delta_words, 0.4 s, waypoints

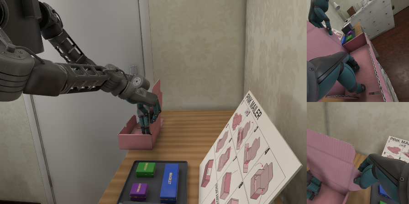R -31 314 877, 12 93 35, 99 -8 -11, 0, tips 16 39 123, 21 51 125, 8 50 124, -13 48 122. L -73 446 1062, 5 100 0, -12 1 99, 51, tips 15 -14 124, 21 -80 125, 4 -80 125, -12 -80 122. Base. Camera 1283, -2 28 96, 100 7 0

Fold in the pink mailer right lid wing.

R left 3 cw 8t504531483i499479489m497490494r502495497 L left 6 down 16 away 2 tipaway 0 close 1t500498501i499497501m500501500r500500500 B500500500
